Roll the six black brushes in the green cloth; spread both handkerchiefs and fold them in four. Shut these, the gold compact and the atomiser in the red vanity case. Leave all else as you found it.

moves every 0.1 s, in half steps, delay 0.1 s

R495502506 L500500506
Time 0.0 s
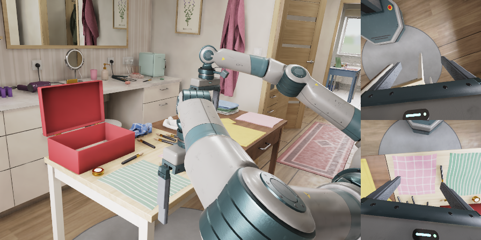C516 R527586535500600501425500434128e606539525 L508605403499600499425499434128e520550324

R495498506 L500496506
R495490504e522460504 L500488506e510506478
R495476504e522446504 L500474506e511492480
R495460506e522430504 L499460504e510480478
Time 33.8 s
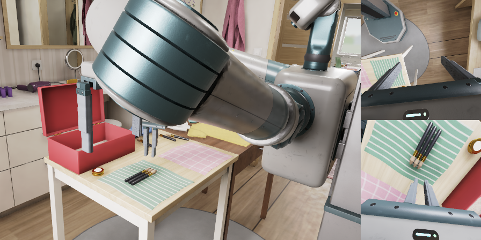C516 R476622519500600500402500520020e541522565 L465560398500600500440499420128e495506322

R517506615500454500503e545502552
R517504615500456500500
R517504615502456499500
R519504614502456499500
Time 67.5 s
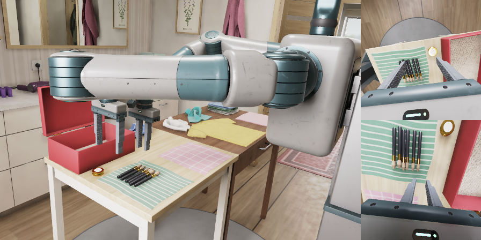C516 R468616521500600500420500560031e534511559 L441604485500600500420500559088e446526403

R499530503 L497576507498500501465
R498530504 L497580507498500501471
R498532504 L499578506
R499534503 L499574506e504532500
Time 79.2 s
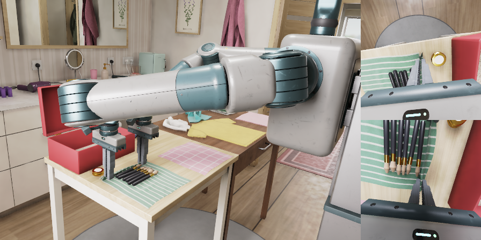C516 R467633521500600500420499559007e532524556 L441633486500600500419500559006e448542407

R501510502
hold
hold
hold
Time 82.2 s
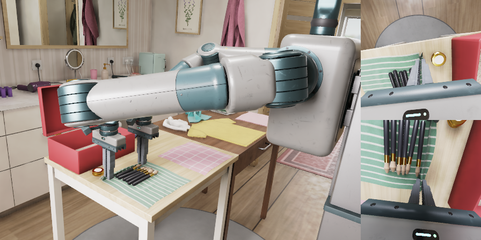C516 R467633521500600500420499559007e532524556 L441633486500600500419500559006e448542407

hold
R501512502
hold
hold
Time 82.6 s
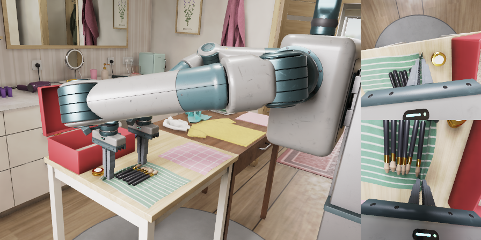C516 R467633521499600500420499559007e532524556 L441633486500600500419500559006e448542407

R501510502
hold
hold
hold
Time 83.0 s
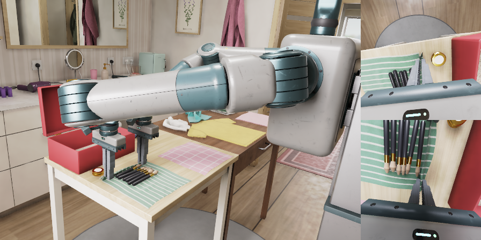C516 R467633521499600500420499559007e532524556 L441633486500600500419500559006e448542407

hold
hold
hold
R501506502 L500504500
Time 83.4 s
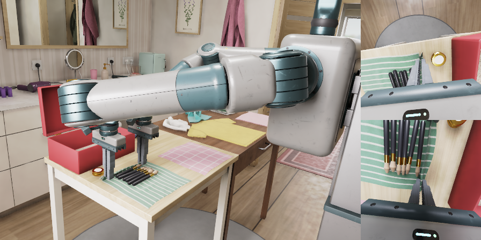C516 R467633521499600500420499559007e532524556 L441633486500600500419500559006e448542407

R503502501 L502500499
R504496500 L505492497500500500500
R506488498499500498500 L507484496500500500495
R508480497 L508478495
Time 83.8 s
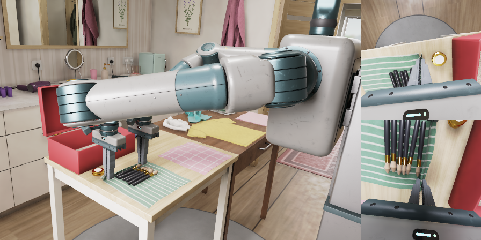C516 R467632521500600500420500559007e532523557 L441633485500600500419500559004e448541407

R511478495500500500500 L511478495501502502500
R513478494502500503500 L512478492503502505500
R513480494505500508500 L515478493507500507500
R515480493508500512500 L513478491509500511500
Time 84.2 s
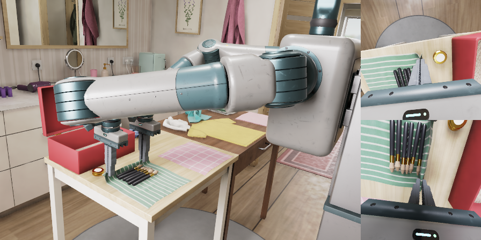C516 R469628519499600501420499559007e533520558 L443629484498600501420498560002e447539404

R515478490508500512500 L515478490509500511500
R517480489509500511500 L517480489508500512500
R518482491509500511500 L517482489508500512500
R520484490510500512500 L520484490509500513500
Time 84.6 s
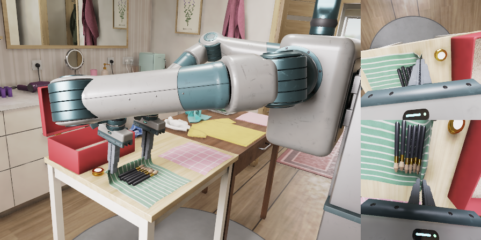C516 R471624518492600506420490559007e534513558 L445624482492599506420490559002e447538398

R520484490509500513500 L519486488509500513500
R521486489509500513500 L520486487510500512500
R520488487509500513500e495470484 L520488487510500512500
R520490487510500512500e496478486 L520490487510500512500
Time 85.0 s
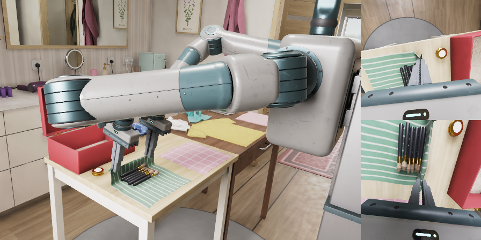C516 R475621515484598511421481558007e534506557 L448622480484598512421480558002e448537393

R520492487510500512500e496488491 L521490489509500513500e505492459
R517494489508500512500 L518492491508500512500e504494466
R515494493506500510500 L515494493506500510500e504492473
L509498496e504496476
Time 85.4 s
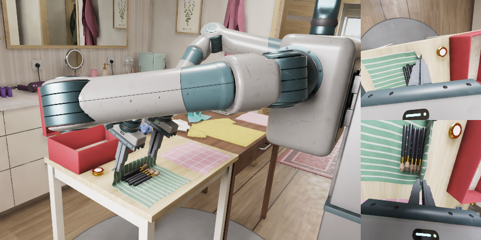C516 R478619513477596517423472557007e534504557 L451619477477596517423471557002e448537388

hold
hold
hold
hold
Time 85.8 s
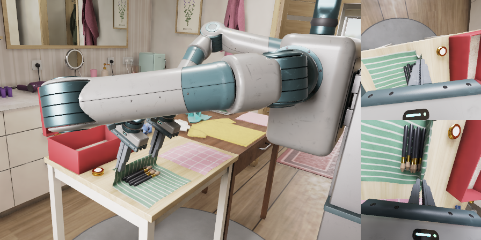C516 R478619512476595518423470557007e534503556 L452619477475595518424469557002e449537387

hold
L499504503
hold
hold
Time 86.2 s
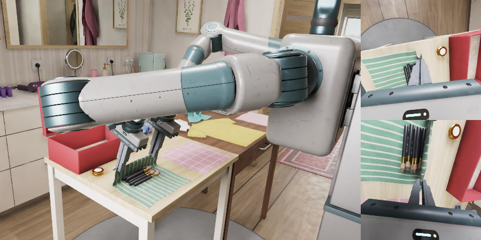C516 R479619512476595518423470556007e534503556 L452619477475595518424469557002e449537387

R503500501501500502500 L503502501501500502500
R505498497503500505500 L505498497503500505500
R510492494505500508500 L510494494505500508500
R513490491508500512500 L513490491506500510500
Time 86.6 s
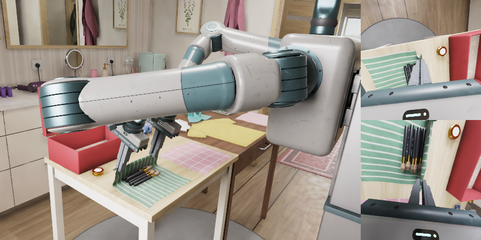C516 R479618512474595519424468556007e534503556 L453619476474595519424468557002e449537386

R517490489508500512500 L518490491508500512500
R520492490508500512500 L518492491509500511500
R520494490509500511500 L520496490509500511500
R520498490510500512500 L519498488509498511500
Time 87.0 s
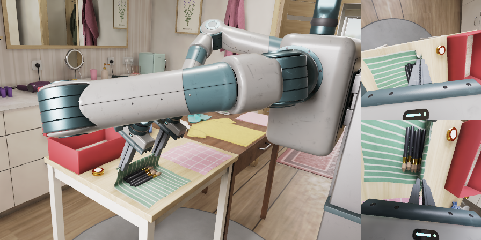C516 R482616510468592523426460554007e533501554 L455617474468592524426460555002e449538383

R519502488510500512500 L520502487508500512500
R519504488508500512500 L521504489508500512500
R517504489506500510500 L518504491506500510500
R515504493 L513502494505500508500
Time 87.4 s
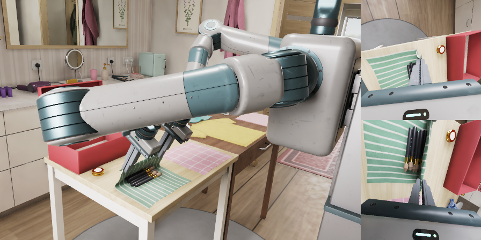C516 R485616507462588528429453552007e531502551 L459617472462588528429453553002e451540380

R509504496503500505500
Re491492479
hold
hold
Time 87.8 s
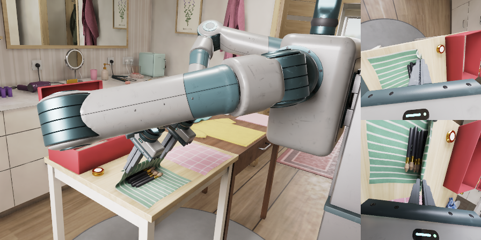C516 R487616506459586530430450551007e530502549 L460616471460587530431450552002e451542379

hold
hold
R501506502e497506495 L503506501
R504510500e497516499 L506510498501500502500
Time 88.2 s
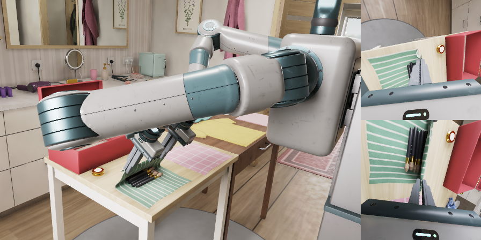C516 R487616506459586530430449551007e530502548 L460616471460587530431450552002e451542379

R509514496e498528504 L511514495
R512516492501500502500e494532499 L515516493501500502500
R513518491e492530491 L516518492501500502500
R515520490501502502500 L516520492502498503500
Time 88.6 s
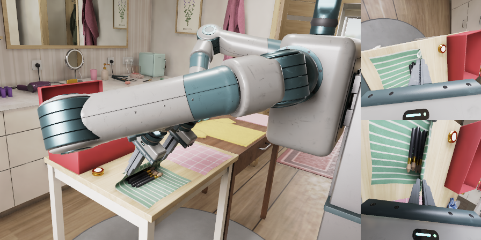C516 R488618505459586530431449551007e530506550 L462618470459586530431449551002e452543378

R513520491501502502500 L515520490
R515522493501500502500 L516520492
R515522493501500502500 L515520493501500502500
R513522494 L513520494
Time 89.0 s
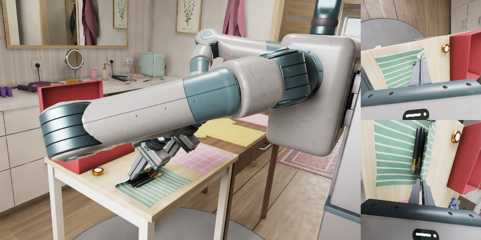C516 R490621503458585531431448551007e529511549 L464621468458585531431447550002e453546377

R513522494 L511522495
R511522495e496530493 L511522495
R509520496e498536501 L509522496e504500483
R508520497e502540506 L509522496
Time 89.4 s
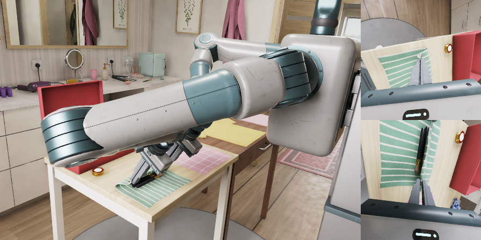C516 R492624502458585531432448551007e528514548 L466624467457585531432447550002e453549377

R508522497e498530501 L508520497
R508522497 L508522497
R507520496 L507520496
R505520497 L505520497
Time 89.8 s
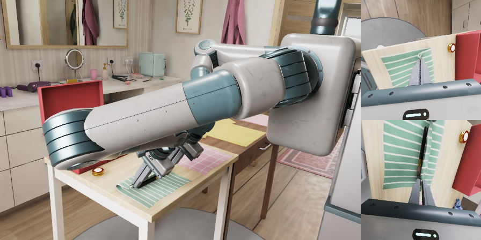C516 R494627501458585531432448551007e529521550 L468627466457585531432447550002e454550377

R503520498 L503518498
R503520501 L503518501
R501516502 L501516502
R501514502 L501514502
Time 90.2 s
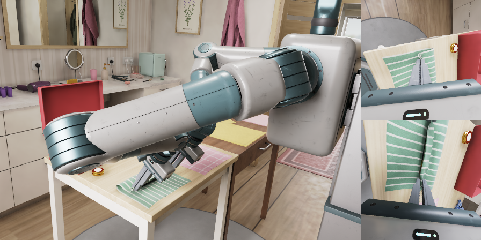C516 R494629500458585531432448551007e528523549 L468630465457585531432447550002e455552376

hold
hold
hold
L499504503500500500500
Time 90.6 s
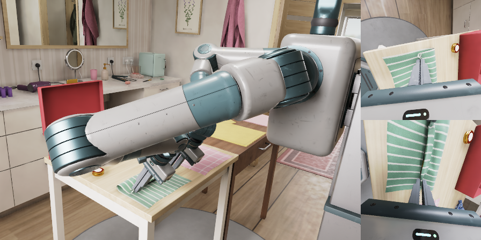C516 R494630500458585531432448551007e528525549 L469631465457585531432447550002e455553376

hold
hold
hold
hold
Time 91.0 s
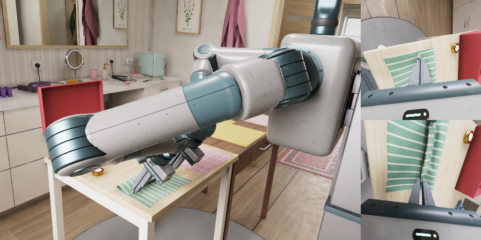C516 R494630500458585531432448551007e528525549 L469631465457585532432447550002e455553376

hold
R502504503499500498500 L501502502499500498500
R502504503498500497500 L501502502497500495500
R501504502494500494500 L501502502496500493500
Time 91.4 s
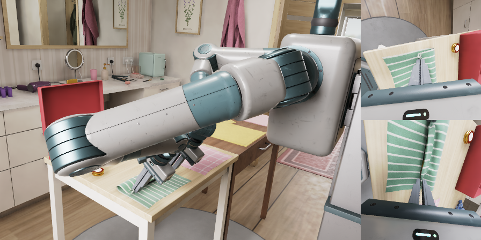C516 R495631500458585531431448551007e528525549 L469631465458585532431447550002e455553376

R501504502492500491500 L501504502492500491500
R501504502491500489500 L501504502491500489500
R501504502492500488500 L501506502490500488500
R501504502492500488500 L500506500490500488500
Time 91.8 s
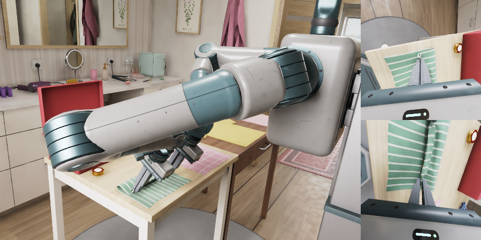C516 R495631500462588528429453553007e529524551 L469631465462588528429453552002e454551377

R503504501492500488500 L500504500490500488500
R503504501491500489500 L502504499492500488500
R503504501491500489500 L501504502492500488500
R501504502491500489500e500482504 L500504500491500489500
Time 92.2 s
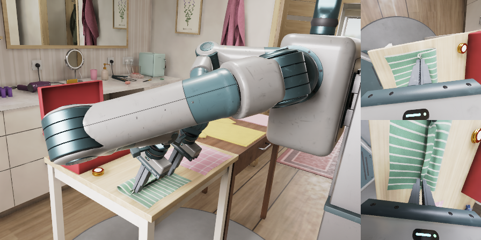C516 R495631500468592524426460555007e531523554 L469631464468592524426460554002e453549378

R501504502491500487500 L501504502490500488500
R501504502491500487500 L501506502490500488500
R501504502491500487500 L501504502490500488500
R501504502491500489500 L500504500491500489500
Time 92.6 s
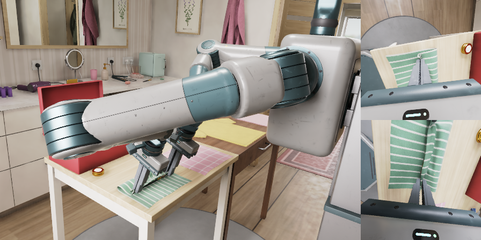C516 R496631500475595519424468557007e532521556 L469631464475595519424468556002e452547380

R502504503491500489500 L500504500491500489500
R502504503491500489500 L500506500492500488500e496476498
R502504503492500488500 L499504503491500487500
R501504502492500488500 L501504502491500487500
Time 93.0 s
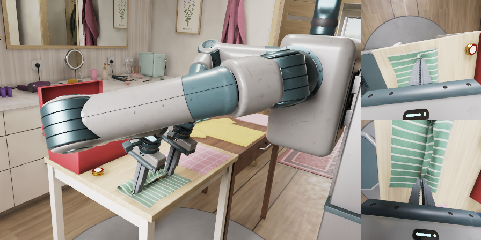C516 R496631500481597514422476558007e533521558 L469632464481597514422476558002e451545381

R501506502490500488500 L500504500490500488500
R501506502490500488500 L498504501491500489500
R499506503490500488500 L499504503491500489500
R499504503492500488500 L499504503491500489500
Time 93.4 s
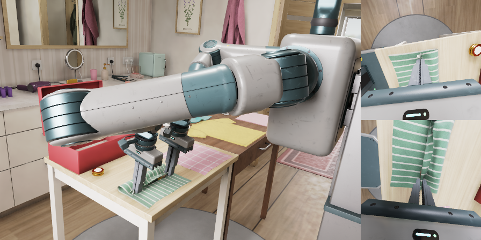C516 R496631499487599509421485559007e534521560 L470632464488599510420485559002e450542383

R499504503492500488500 L499504503490500488500
R499504503492500488500 L497506502490500488500
R498504504491500489500 L496506505490500488500
R497504507491500489500 L496504505491500489500
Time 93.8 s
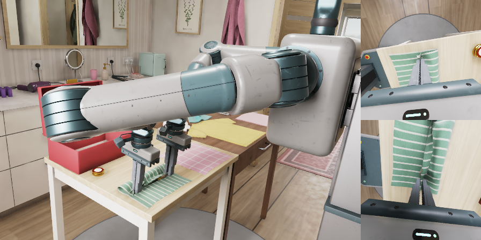C516 R496632499494600504420493559007e535522561 L469632464495600504420493559002e450541386

R494504509491500489500 L494504506494500490500
R492506510495500492500 L493504507496500493500
R490504511 L488504508
R490504511e491490489 L488504510
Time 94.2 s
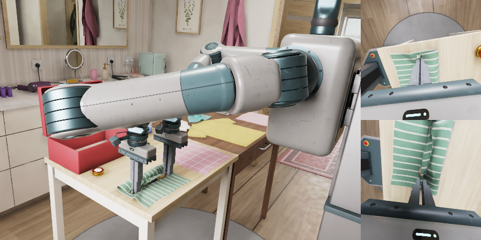C516 R495632500499600500420499560007e537523563 L469632465500600501420500559002e449540388

R489504512 L488504510
R487504513 L488504510
R487502513 L485504510498500501500
R489504512 L486504511
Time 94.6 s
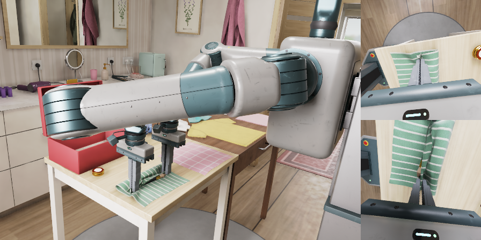C516 R493632502500600500420500560007e536523563 L467632466500600501419500559002e449541389

R489504512 L488504510e500486500
R490504511 L489504509e501488497
R491504508 L490504506
hold
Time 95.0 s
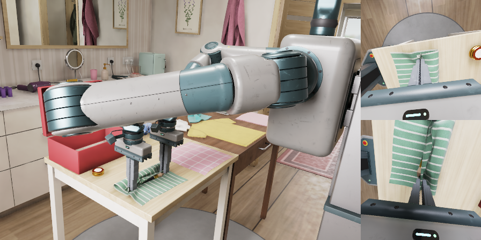C516 R491632503500600500420500560007e536523563 L465632468500600500420500559002e449540390

hold
hold
hold
R500502504500500500508 L498504504500500500513
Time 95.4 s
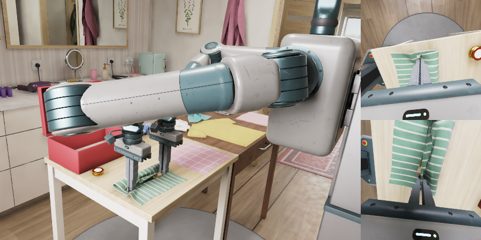C516 R491632503500600500420500560007e536523562 L465632468500600501420500559002e449540390

hold
L499504503
hold
hold
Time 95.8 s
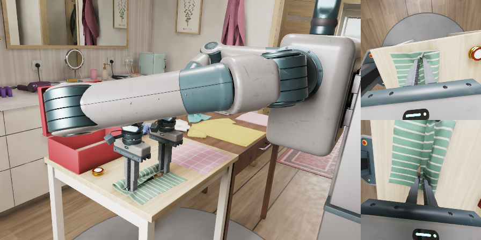C516 R491632504500600500420500560015e536523563 L464632468500600501420500559015e449540390

hold
hold
hold
hold
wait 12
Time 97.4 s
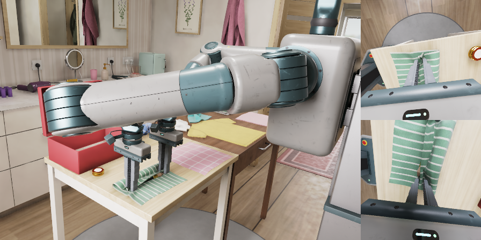C516 R491632503500600500420500559015e536523563 L464632468500600501420500559015e449540390

hold
hold
hold
hold
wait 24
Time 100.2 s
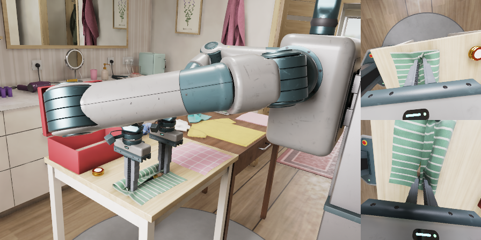C516 R491632503500600500420500559015e536523563 L464632468500600501420500559015e449540390

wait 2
R501502502 L499502503
R503500501 L501500502
R506498498 L503496501
R509496496 L505496497
R512496492 L510496494
R513500491 L513500491
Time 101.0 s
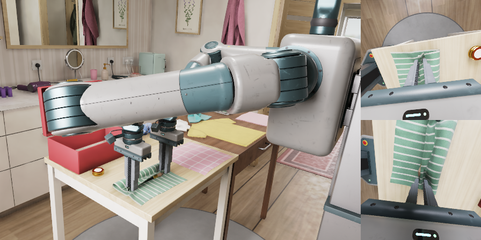C516 R492631503500600500420500559015e536522563 L465632468500600501420500559015e449540390

R515502490 L515502490
R518504491 L517504489
R520504490 L518504491
R518504491 L518502491
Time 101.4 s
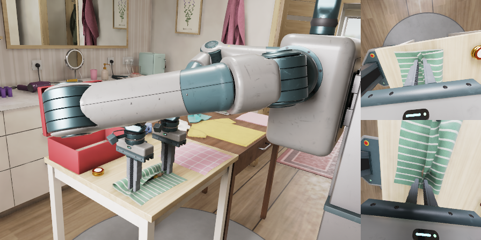C516 R494631501500600500420500559015e536521563 L467631466500600501419500559015e449540388

R517504489 L518502491
R517502489 L517502489
R517494489 L515496490
R516484492 L513486491
